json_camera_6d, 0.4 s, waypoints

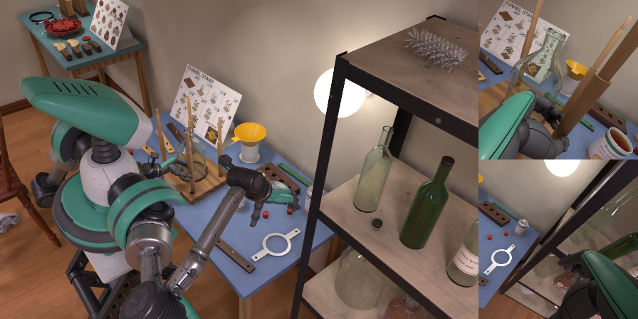R 83 140 1089, -1 75 66, 79 -40 47, 96, tips 15 -12 123, 21 106 124, 4 106 125, -13 107 122, -28 104 102. L -204 55 1718, 87 43 23, -13 65 -75, 16, tips 14 -30 124, 24 -60 125, 6 -61 125, -10 -43 56, -22 -42 51. Base. Camera 2045, 1 -75 -66
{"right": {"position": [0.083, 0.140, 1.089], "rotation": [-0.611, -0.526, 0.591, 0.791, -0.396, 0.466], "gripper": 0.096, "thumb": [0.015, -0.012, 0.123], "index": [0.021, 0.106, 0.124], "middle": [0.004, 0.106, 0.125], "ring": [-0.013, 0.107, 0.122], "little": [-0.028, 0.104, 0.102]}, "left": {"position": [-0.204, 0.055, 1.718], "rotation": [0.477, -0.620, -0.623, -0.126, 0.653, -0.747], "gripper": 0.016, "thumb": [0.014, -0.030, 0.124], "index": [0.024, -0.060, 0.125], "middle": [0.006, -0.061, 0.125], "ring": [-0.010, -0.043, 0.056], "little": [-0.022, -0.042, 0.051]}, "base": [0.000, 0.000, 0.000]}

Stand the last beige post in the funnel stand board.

{"right": {"position": [0.084, 0.140, 1.089], "rotation": [-0.611, -0.527, 0.591, 0.791, -0.396, 0.466], "gripper": 0.096, "thumb": [0.015, -0.012, 0.123], "index": [0.021, 0.106, 0.124], "middle": [0.004, 0.106, 0.125], "ring": [-0.013, 0.107, 0.122], "little": [-0.028, 0.104, 0.102]}, "left": {"position": [-0.200, 0.059, 1.721], "rotation": [0.477, -0.620, -0.622, -0.126, 0.653, -0.747], "gripper": 0.001, "thumb": [0.017, -0.051, 0.117], "index": [0.022, -0.050, 0.121], "middle": [0.005, -0.052, 0.121], "ring": [-0.011, -0.043, 0.055], "little": [-0.021, -0.041, 0.052]}, "base": [0.000, 0.000, 0.000]}
